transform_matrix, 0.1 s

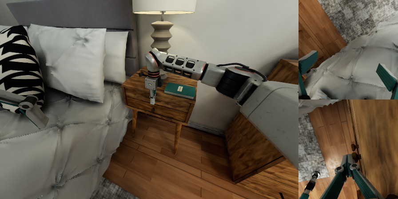R 812 -241 41, -2 1 -100, 71 -71 -2, 0. L 581 208 270, 0 0 -100, 0 100 0, 144. Camera 363 -32 454, 72 -30 -62, -38 -92 0
right matrix: 0.709 0.705 -0.018 0.812 0.706 -0.709 0.013 -0.241 -0.004 -0.022 -1.000 0.041; gripper: 0.000
left matrix: -1.000 -0.001 0.001 0.581 -0.001 1.000 0.000 0.208 -0.001 0.000 -1.000 0.270; gripper: 0.144

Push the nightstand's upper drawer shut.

right matrix: 0.710 0.705 -0.002 0.817 0.705 -0.710 0.001 -0.245 -0.001 -0.002 -1.000 0.041; gripper: 0.001
left matrix: -1.000 -0.002 0.000 0.582 -0.002 1.000 0.001 0.208 0.000 0.001 -1.000 0.269
